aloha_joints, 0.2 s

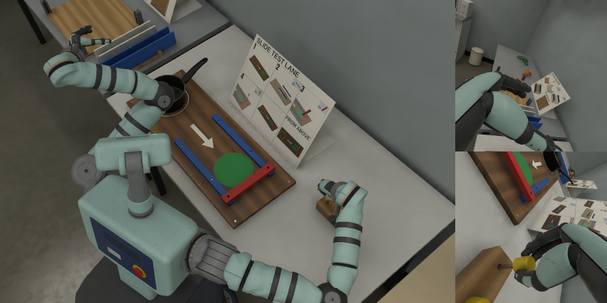R joints 27 82 -3 104 -98 79 101, 499 -368 927, 26 -8 -96, 31 95 0, 16, tips 13 26 104, 20 55 105, 6 54 105. L joints 124 11 43 124 40 164 128, 387 378 1354, 93 -17 -31, -16 -98 8, 81, tips 13 10 103, 18 -89 104, 3 -89 105. Torso joints 176. Base. Camera -210 -586 2259, 42 37 -83, 57 -82 -8
[2.156, 0.189, 0.747, 2.168, 0.690, 2.857, 2.239, 1.00, 0.013, 0.010, 0.103, 0.018, -0.089, 0.104, 0.003, -0.089, 0.105, 0.472, 1.424, -0.061, 1.812, -1.709, 1.383, 1.757, 0.20, 0.013, 0.026, 0.104, 0.020, 0.055, 0.105, 0.006, 0.054, 0.105, 0.176, 0.000, 0.000, 0.000]

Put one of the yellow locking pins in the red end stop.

[2.156, 0.189, 0.747, 2.168, 0.691, 2.857, 2.239, 1.00, 0.013, 0.010, 0.103, 0.018, -0.089, 0.104, 0.003, -0.089, 0.105, 0.513, 1.442, -0.065, 1.817, -1.702, 1.409, 1.777, 0.02, 0.014, 0.031, 0.102, 0.020, 0.051, 0.104, 0.006, 0.050, 0.103, 0.176, 0.000, 0.000, 0.000]
